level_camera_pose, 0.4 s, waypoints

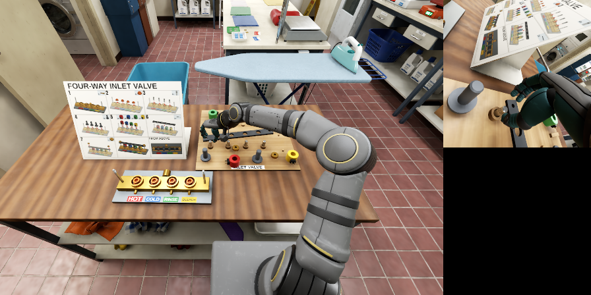R -47 554 530, -8 99 6, -83 -10 56, 33, tips 13 17 104, 20 62 106, 5 62 105. Base. Camera 1480, 0 76 65, 100 0 0
R488638382492599506417490556033t500500500i500500500m500500500 B500500500

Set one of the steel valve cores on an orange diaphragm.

R488640382492599506418490556032i500498499m500499500
